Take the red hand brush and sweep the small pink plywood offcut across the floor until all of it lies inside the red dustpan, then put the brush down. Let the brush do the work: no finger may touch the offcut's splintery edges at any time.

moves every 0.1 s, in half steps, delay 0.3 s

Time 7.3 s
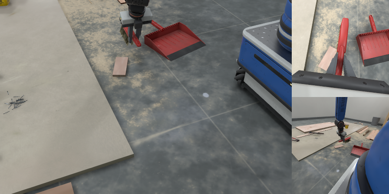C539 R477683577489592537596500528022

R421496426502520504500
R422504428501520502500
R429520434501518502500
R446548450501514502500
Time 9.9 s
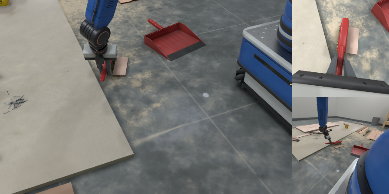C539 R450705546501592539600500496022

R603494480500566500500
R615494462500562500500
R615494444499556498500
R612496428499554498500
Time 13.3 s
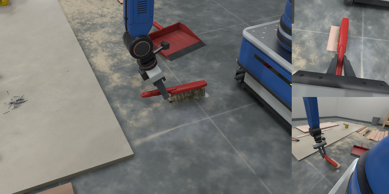C539 R514700498535592514536501407022

R481496535500510500500
R478496539501520502500
R476496549501530502500
R473496561501538502500
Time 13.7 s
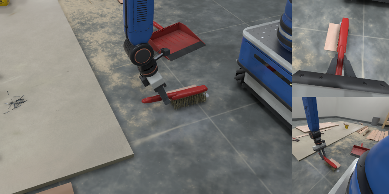C539 R514705499537592514536500407022

R475496574501542502500
R478496581501544502500
R487494586501544502500
R494494587501540502500
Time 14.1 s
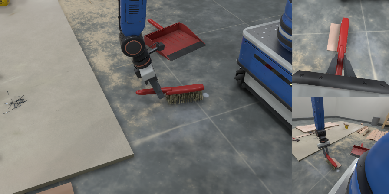C539 R509705509539592506515500401022

R505496586501530502500
R512496583501520502500
R514496567
R513496547503500501500
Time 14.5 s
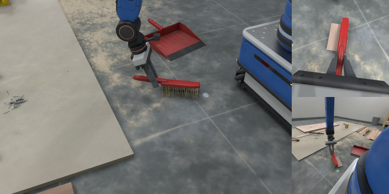C539 R506705526538592493482500402022

R510498526
hold
R498496501
hold
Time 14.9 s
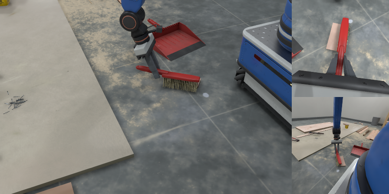C539 R508705540537592489473500404022

hold
R500496500
R503496505
R508492521500498504500
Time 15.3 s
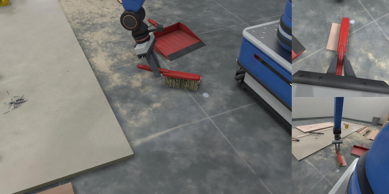C539 R509705542538592490473501404022

R518490558
R534492623501494502500
R544494674502490499500
R550492695
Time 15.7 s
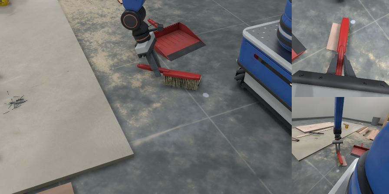C539 R509705544537592490474500403022

R542490670
R524490597
R507492530
R502494504
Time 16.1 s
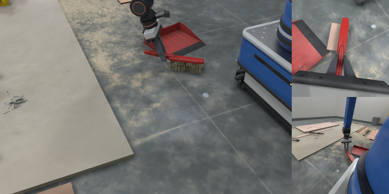C539 R517705576536593491479499402022

R502494504
R501494502499500498500
R498494496
hold
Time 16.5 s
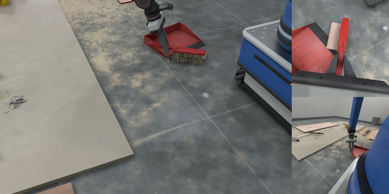C539 R520704589536593492478500402022

R499494498499500498500
hold
hold
hold
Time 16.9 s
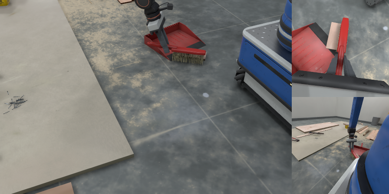C539 R520704589537593492478500402022

R507494492500482496500
R517496483500464496500
R524498476501448497500
R530496475499438498500
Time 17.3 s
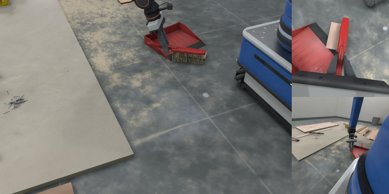C539 R520704589537592492479500402022

R533496476501434497500
R536496479501434497500
R535494481501438497500
R528494489500446500500
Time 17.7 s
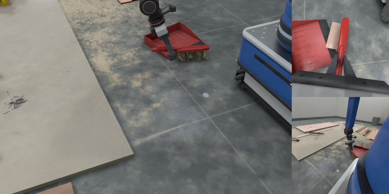C539 R526705584538592508521500402022

R502492514500464500500
R477488540501484497500
R461486554
R456488556502498499500
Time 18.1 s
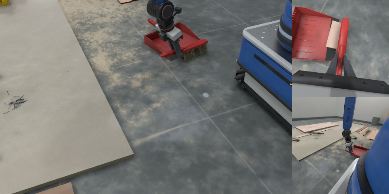C539 R532705581531592523560500420022

R461490549503498501500
R470492539
R483494521
hold
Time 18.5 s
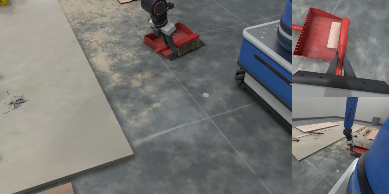C539 R524703592531592524563499423022

hold
hold
R517490479
R534484455
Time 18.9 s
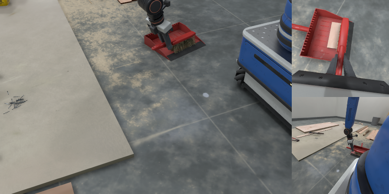C539 R521703596530592525563500423022

R551488434
R559496424
R557504429
R544508444
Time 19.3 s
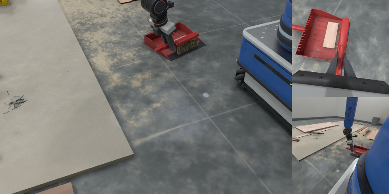C539 R525702590530592525564500423022

R530512464
R516512482
R507506492
hold
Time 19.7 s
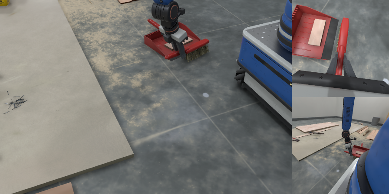C539 R536704576530592525564500423022

hold
hold
R502498499499500503540
R502498499499500503540
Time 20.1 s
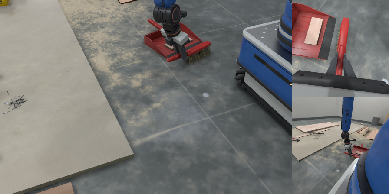C539 R537706575531592525564500423022

R500500500500500500540
R500500500500500500540
R500496500500500500523
hold
hold
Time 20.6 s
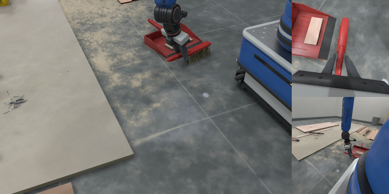C539 R537706574530592525564500423054

hold
R500482500
R500458500
R500428500
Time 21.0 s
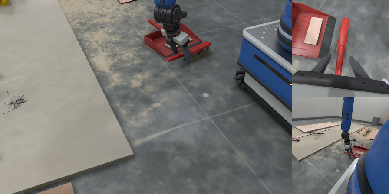C539 R537706575530592525564500423077

R500404500
R502390499
R500390500
R500404500
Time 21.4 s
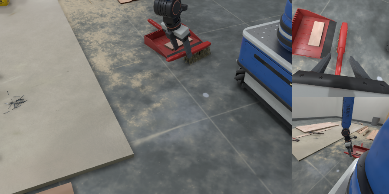C539 R537695575530592525564500423077

R502428499
R502456499
R503480501
hold
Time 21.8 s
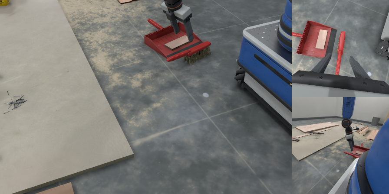C539 R537674574530592525564500423077

R500496500
hold
hold
hold
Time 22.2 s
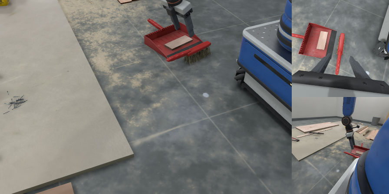C539 R537671575530592525564500423077

hold
hold
hold
hold
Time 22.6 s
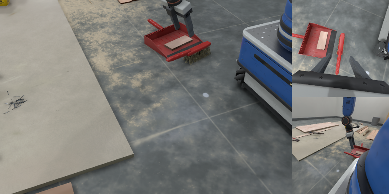C539 R537671574530592525564500423077

hold
hold
hold
hold
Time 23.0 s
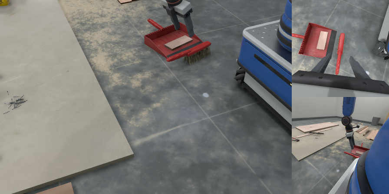C539 R537671574530592525564500423077

done
